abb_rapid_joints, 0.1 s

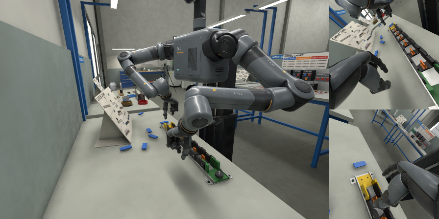R joints 71 47 -107 125 -85 74 63, 166 -116 106, 1 1 -100, -92 -40 -1, 50, tips 17 1 123, 28 91 125, 6 44 73, -13 40 66. L joints -17 50 -3 126 83 -79 -68, 349 255 86, 0 -4 -100, 0 100 -4, 12, tips 17 -26 123, 25 -66 125, 6 -44 75, -13 -40 67. Torso joints 789. Base. Camera 657 702 410, -47 -84 -27, -87 49 -3
T_ROB_R: MoveAbsJ [71.4,47.1,-107.0,124.8,-84.9,74.3,63.4], vmax, fine, tool0;
T_ROB_R: g_MoveTo 50.1;
T_ROB_R: Set_thumb [16.6,1.0,123.5];
T_ROB_R: Set_index [27.6,91.1,124.9];
T_ROB_R: Set_middle [5.6,44.2,73.3];
T_ROB_R: Set_ring [-13.1,40.0,65.6];
T_ROB_L: MoveAbsJ [-17.2,50.0,-3.2,126.4,82.9,-79.5,-67.8], vmax, fine, tool0;
T_ROB_L: g_MoveTo 12.0;
T_ROB_L: Set_thumb [17.1,-26.3,123.1];
T_ROB_L: Set_index [25.2,-65.9,124.9];
T_ROB_L: Set_middle [5.6,-43.7,74.7];
T_ROB_L: Set_ring [-13.1,-40.4,66.7];
Set_torso [789.4];
Set_base [0.0,0.0,0.0];

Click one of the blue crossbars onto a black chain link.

T_ROB_R: MoveAbsJ [75.2,35.2,-108.2,121.5,-86.5,80.8,56.2], vmax, fine, tool0;
T_ROB_R: g_MoveTo 49.7;
T_ROB_R: Set_thumb [16.8,1.2,123.5];
T_ROB_R: Set_index [28.0,91.1,124.9];
T_ROB_R: Set_middle [5.6,44.3,74.0];
T_ROB_R: Set_ring [-13.2,40.0,66.7];
T_ROB_L: MoveAbsJ [-17.2,50.0,-3.2,126.3,83.0,-79.5,-67.9], vmax, fine, tool0;
T_ROB_L: g_MoveTo 12.3;
T_ROB_L: Set_thumb [17.2,-26.4,123.1];
T_ROB_L: Set_index [25.0,-65.8,124.9];
T_ROB_L: Set_middle [5.6,-43.3,74.5];
T_ROB_L: Set_ring [-13.3,-39.9,66.1];
